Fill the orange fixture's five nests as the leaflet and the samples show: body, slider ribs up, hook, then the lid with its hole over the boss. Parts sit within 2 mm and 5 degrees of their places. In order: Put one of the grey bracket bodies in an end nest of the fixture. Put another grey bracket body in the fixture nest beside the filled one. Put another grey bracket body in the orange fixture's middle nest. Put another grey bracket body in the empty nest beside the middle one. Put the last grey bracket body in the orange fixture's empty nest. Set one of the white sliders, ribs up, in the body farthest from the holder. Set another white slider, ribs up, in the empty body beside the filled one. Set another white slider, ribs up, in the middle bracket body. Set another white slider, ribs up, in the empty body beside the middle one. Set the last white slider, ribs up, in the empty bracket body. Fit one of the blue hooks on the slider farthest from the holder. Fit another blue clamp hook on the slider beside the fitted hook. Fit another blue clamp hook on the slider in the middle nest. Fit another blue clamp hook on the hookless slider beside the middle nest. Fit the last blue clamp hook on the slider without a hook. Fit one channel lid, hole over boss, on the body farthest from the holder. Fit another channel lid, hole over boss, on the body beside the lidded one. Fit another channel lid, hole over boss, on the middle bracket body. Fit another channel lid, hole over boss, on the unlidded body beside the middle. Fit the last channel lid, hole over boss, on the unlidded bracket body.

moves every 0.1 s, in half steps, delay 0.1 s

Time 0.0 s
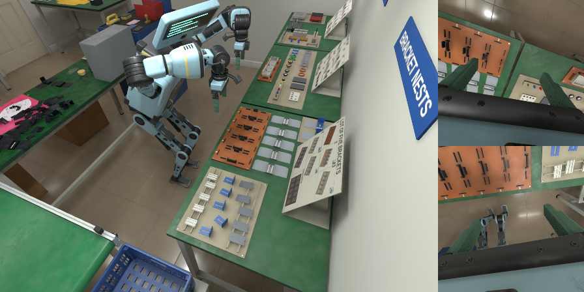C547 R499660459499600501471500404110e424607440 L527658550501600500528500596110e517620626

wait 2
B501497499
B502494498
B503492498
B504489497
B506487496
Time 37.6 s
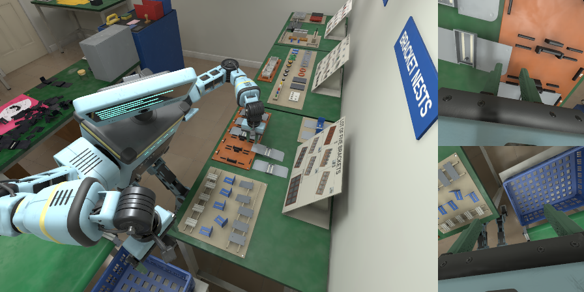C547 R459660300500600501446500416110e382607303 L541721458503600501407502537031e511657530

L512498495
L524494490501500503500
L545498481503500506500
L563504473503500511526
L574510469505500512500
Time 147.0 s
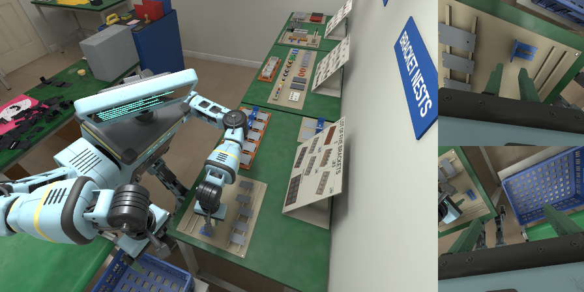C547 R455660301500600500447500415110e378607303 L487720343500600501405500531028e512656416

L499506481
L501502494
hold
hold
L500514500
L500528500e498506499
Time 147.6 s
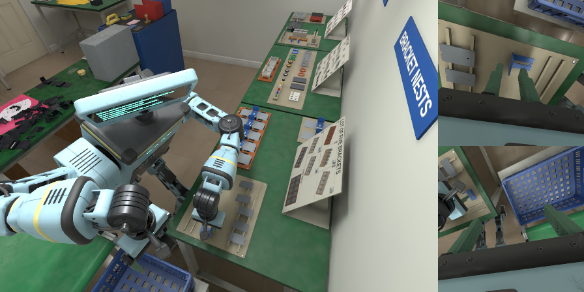C547 R455660301500600500447500415110e378607303 L487721340501600500406500534028e510657414

L500532500
L500524500
L499518502
L502510501
hold
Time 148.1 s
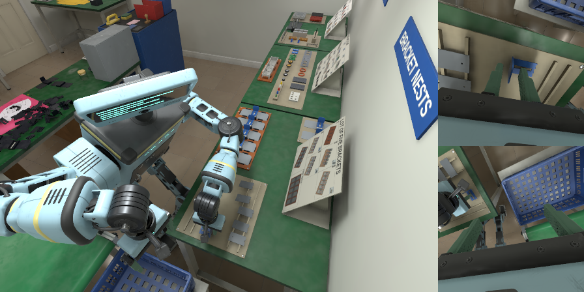C547 R455660301500600500447500415110e378607303 L487727340501600500406500534028e509660413

hold
L500500500500500500472
hold
hold
hold
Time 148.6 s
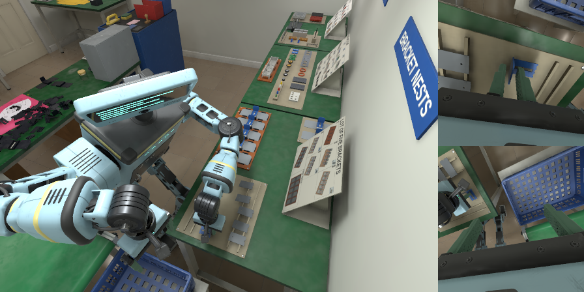C547 R455660301500600500447500415110e378607303 L487728340501600500406501534012e509660413

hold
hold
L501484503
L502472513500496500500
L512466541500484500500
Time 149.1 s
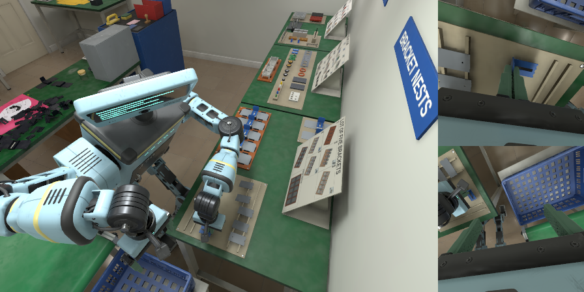C547 R455660301500600500447500415110e378607303 L487725341501600500405501533001e511658415

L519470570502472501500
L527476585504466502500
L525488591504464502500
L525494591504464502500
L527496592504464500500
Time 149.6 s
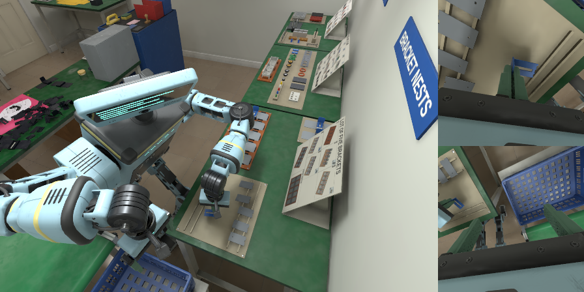C547 R455660301500600500447500415110e378607303 L493720360500600501400500507002e521654429

L527498592504462500500
L527498592504462502500
L525496591504464502500
L525496591506464501500e520486584
L525498591506464501500
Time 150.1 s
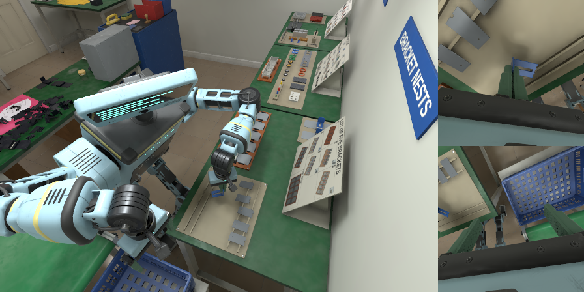C547 R455660301500600500447500415110e378607303 L501719384499600503404499473001e531651452

L525496591504464500500
L526496590504464500500
L526496590504464500500
L525498589504464500500e494498595
L525498589504464500500e488494598
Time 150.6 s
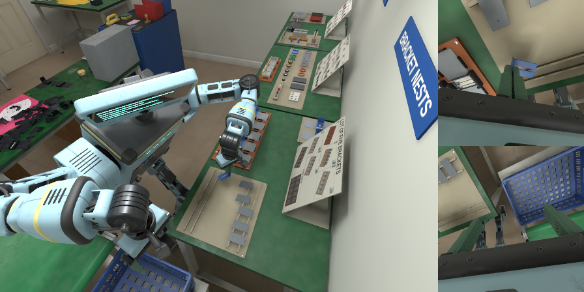C547 R455660301500600500447500415110e378607303 L508718409497600506419501442001e533650477

L526496587505464498500
L526496590505464498500
L526496587504466500500
L526500587504466500500
L525504584505466498500
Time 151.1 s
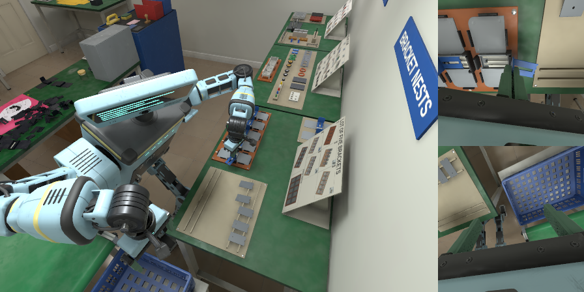C547 R455660301500600500447500415110e378608303 L515717433495600508443503418001e527651503

L523508579505468498500
L517512557504476497500e468510551
L510514533503486499500
L504510514
hold
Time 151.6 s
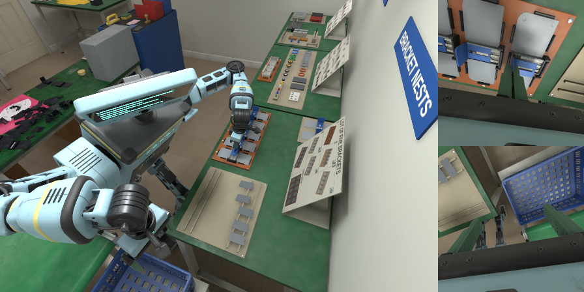C547 R455660301500600500447500415110e378607303 L520720449494599509462507408001e518655521

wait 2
L500502500
L501506498
L501510498
L500512500
L500512500
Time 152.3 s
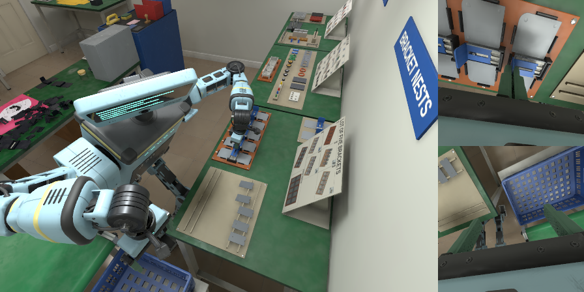C547 R455660301500600500447500415110e378607303 L520721449495599510462507408001e518656521

L500508500500498500500
L500506500
L503504499
L503502499496500498500
L500504500492500493500
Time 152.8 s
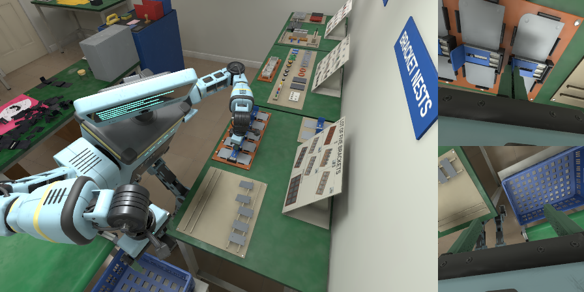C547 R455660301500600500447500415110e378607303 L520724449495599510462507408001e518657521

L499506502489500492500
L499506502489500492500
L497506501490500493500
hold
hold
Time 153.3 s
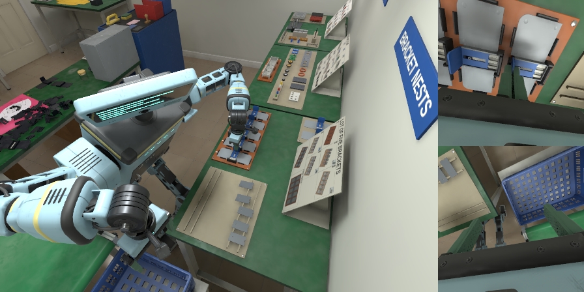C547 R455660301500600500447500415110e378607303 L520725450501600501463502407001e515658526

hold
L500500500500500500513
hold
hold
hold
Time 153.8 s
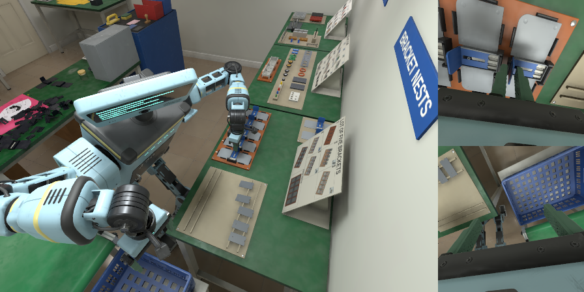C547 R455660301500600500447500415110e378607303 L520725450502600501463501407014e515658526

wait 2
L500484500
L502464496
L503440481499502497500
L507428463499502497539
L513454434498500495500e540460440
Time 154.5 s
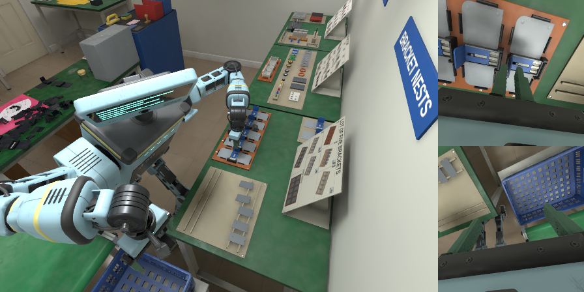C547 R455660301500600500447500415110e378607303 L520718448502600500462501407014e515657525

L517494409498500492500e553464411
L519518399498500492500
L518528396498500492500
L518532396496500491500
L519532394494500490500
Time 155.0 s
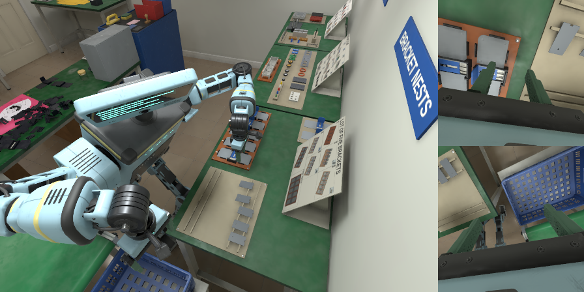C547 R456660301500600500447500415110e378607303 L525716421510600498462502408053e530650496

L519532399494500490500
L517532407495500493500e515506406
L513528430496500495500e507506433
L508520456496500495500
L504512480497500496500
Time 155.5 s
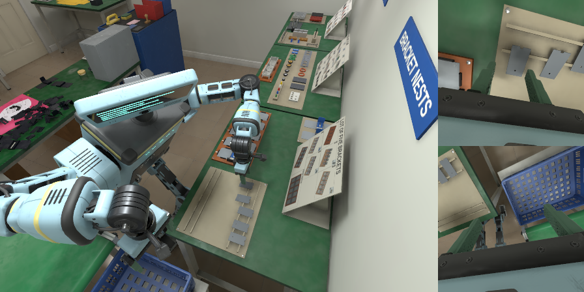C547 R455660301500600500447500415110e378607303 L528723399515599495462501407053e533651477

hold
hold
hold
L500514500501500503500
L500528500503500504500
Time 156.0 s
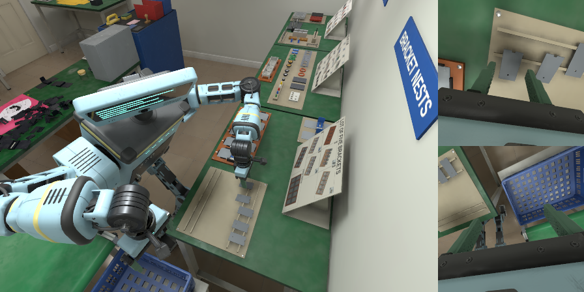C547 R455660301500600500447500415110e378607303 L529725396516598494462501407053e534653474

L499532502
L500524500
L500516500
L500510500
hold
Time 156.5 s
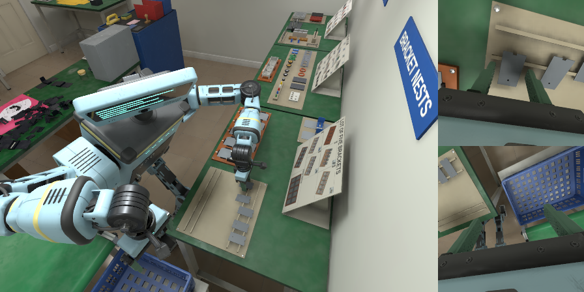C547 R455660301500600500447500415110e378607303 L529731397515599495462501407053e534656473

hold
L500500500500500500480
hold
hold
hold
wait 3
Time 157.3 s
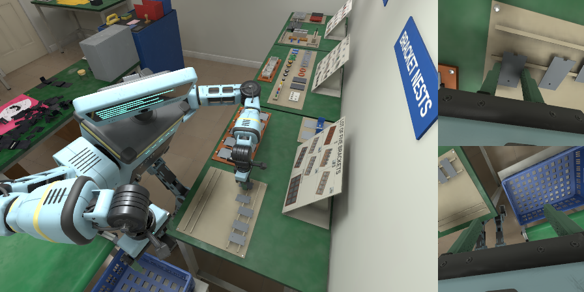C547 R455660301500600500447500415110e378607303 L529732396515599495462501407036e534656473

hold
L500500500500500500496
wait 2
L501484503500502500500
L502470513500504500500
L512464541502514501500
L520466572504526502500
L523472592505532503500e486482597
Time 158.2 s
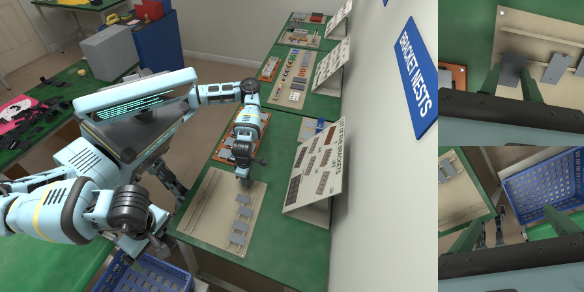C547 R455660301500600500447500415110e378607303 L530727400515599495457502409036e533654478

L523482599506534501500
L523488599506534501500
L523490599506536501500
L521492600505536503500
L521492600505536503500
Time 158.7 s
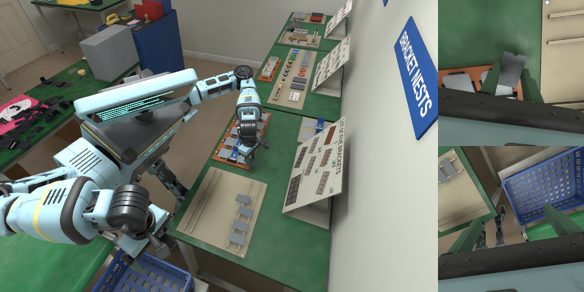C547 R455660301500600500447500415110e378607303 L537721430512599496429506430036e524654512

L522492601505536503500
L521492600506536501500
L520492602506536501500
L518492601504536502500
L518490601504536502500
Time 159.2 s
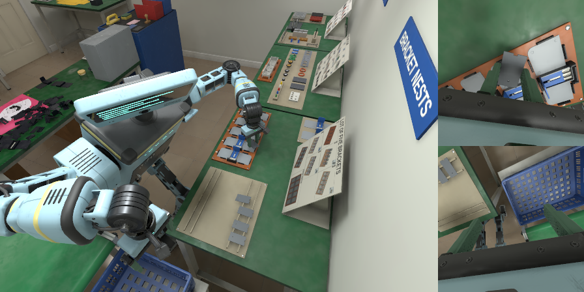C547 R455660301500600500447500415110e378607303 L542719455509600498411507455036e511658530

L517490603504536502500
L516492604505536503500
L514492603505536503500e441524538
L515492602504538502500e442528532
L514492603504538502500e445524529
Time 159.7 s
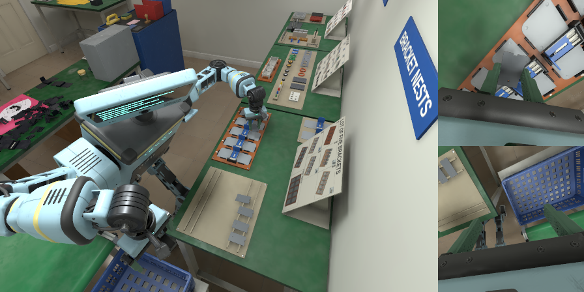C547 R455660301500600500447500415110e378607303 L547716486505600499401504490036e490666546

L514492603504536502500e451518523
L512494604505536503500e458516518
L512492604504536502500e463516514
L510500603504536502500e469514511
L508526586504530502500
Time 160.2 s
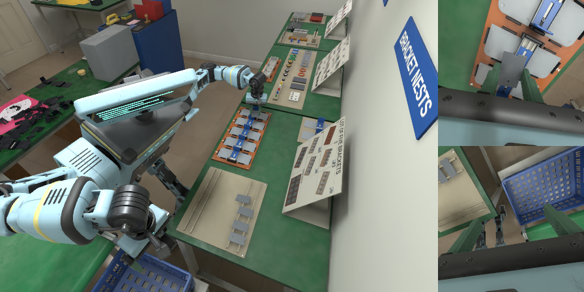C547 R455660301500600500447500415110e378607303 L549714512502600501402502521036e481670550

L504552564504522502500
L502554538502514501500
L501540514
L501520503
hold
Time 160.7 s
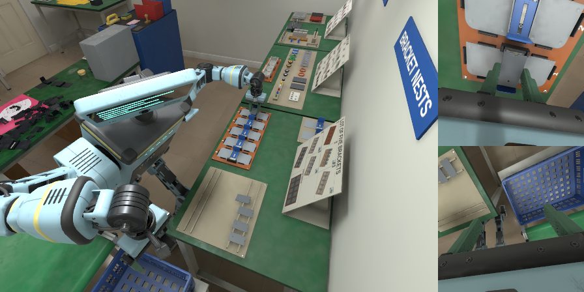C547 R455660301500600500447500415110e378607303 L551724527500600502407499538036e477671551

hold
L501502498
L500506500
L501508503499498497500
L500510504
L501512503
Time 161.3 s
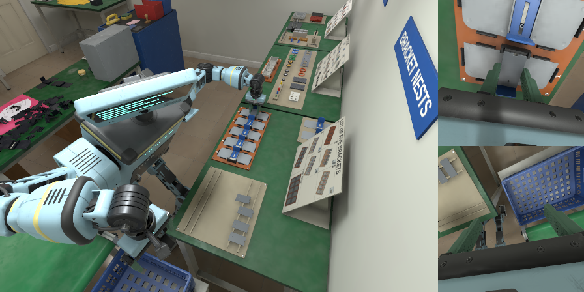C547 R455660301500600500447500415110e378607303 L551726527501600502407500537036e476671552

L502510501
L500504500
hold
hold
hold
L500500500500500500510
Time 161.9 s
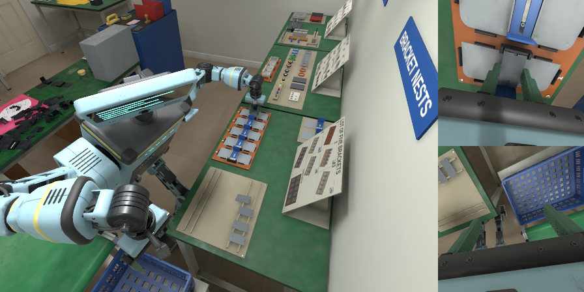C547 R455660301500600500447500415110e378607303 L551728528502600502407501537036e476671552

L500500500500500500509
hold
hold
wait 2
L501484498e501508498
L499466493500498500500
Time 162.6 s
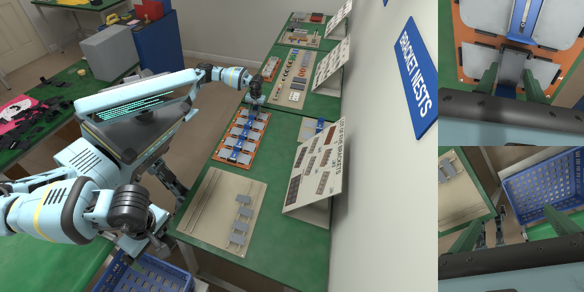C547 R455660301500600500447500415110e378607303 L551727528501600502407501537045e476672552

L496448470501492498500
L488440446501484498503
L485456419497476496500e516496495
L481484401496470498500e522496494
L479498393496468498500e531494489
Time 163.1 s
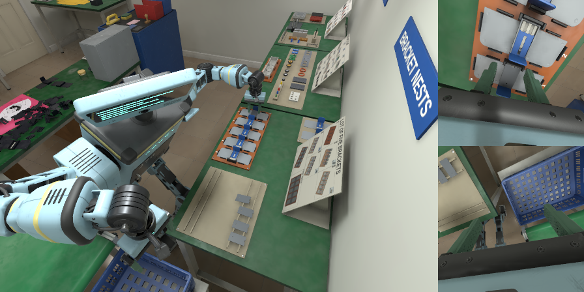C547 R455660301500600500447500415110e378607303 L548716514504600501403504523048e478671551

L480500391495468497500e537488486
L480502391495468497500e544484483
L477502392495468497500e551480478
L479502393495468497500
L478502395494466499500
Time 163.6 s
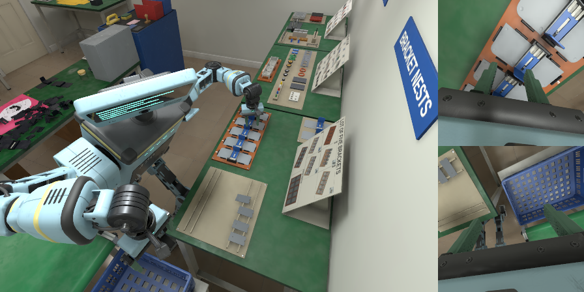C547 R455660301500600500447500415110e378607303 L542716481508600499401508491048e492666545

L479500393494466499500
L479502393495468497500
L480502394495468497500
Re498500499 L481502396494466499500e573464428
L479502395494466499500e571464420
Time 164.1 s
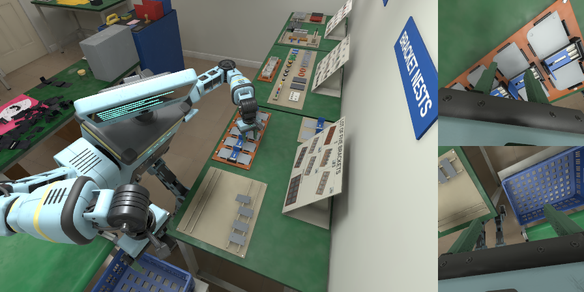C547 R455660301500600500447500415110e378607303 L537717452511599497409509460048e512657529

L482500395495468497500e567466411
L480502394495468497500e562474402
L480500394493468496500e554476397
L482500395492468498500e545478397
L482502395492468498500
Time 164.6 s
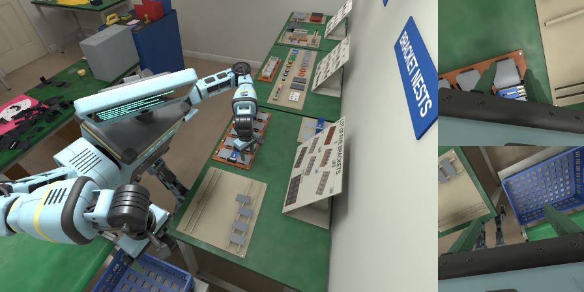C547 R455660301500600500447500415110e378607303 L531717423516599495425508435048e528649502

L482502395492468498500
L482502395492468498500
L481502392492468498500e513494384
L482506395492470498500e505492391
L483512397492470498500e500506395
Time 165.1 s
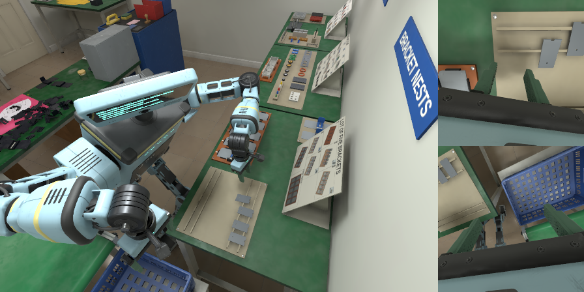C547 R456660301500600500447500415110e378607303 L526718396519598493445504417048e533648478

L484520407492472498500e493518408
L490524435494482499500e493518433
L494528465496490498500e495512463
L500518488e499510486
Le500502500
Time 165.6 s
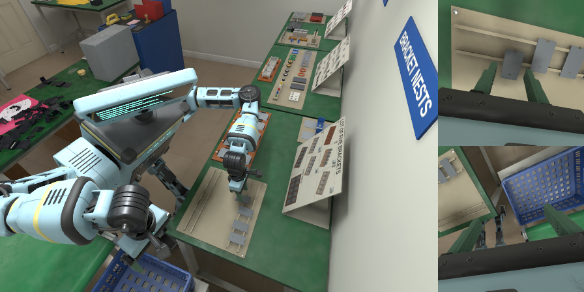C547 R456659301500600500447500415110e378607303 L523723378522597491461500408048e532651456

hold
hold
hold
L501504498
L501508498501500503500
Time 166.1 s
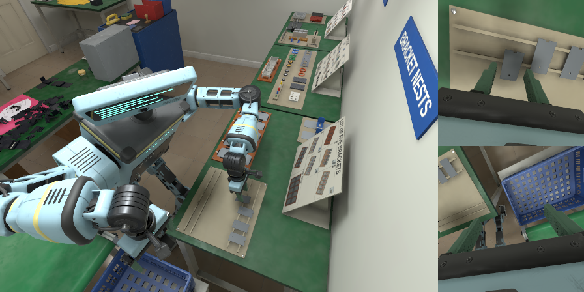C547 R455660301500600500447500415110e378606302 L523724378521597491461500408048e532651456

L500512500
L500512500
L500512500502500501500
L500510500
L498512499
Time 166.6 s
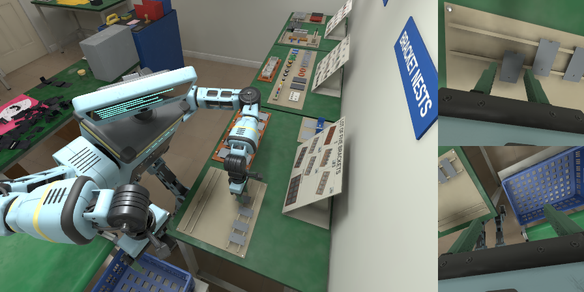C547 R455660301500600500447500415110e378606302 L523727378520598493461501408048e532653455

L500512500
L500512500
L500510500
L500510500
L500510500
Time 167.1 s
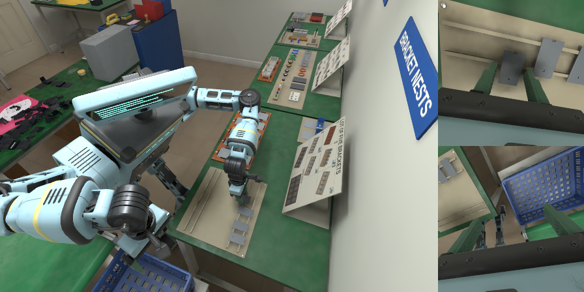C547 R455660301500600500447500415110e378606302 L523730378520598492461501408048e532655455

L500508500
L500500500
hold
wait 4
L500500500500500500485
hold
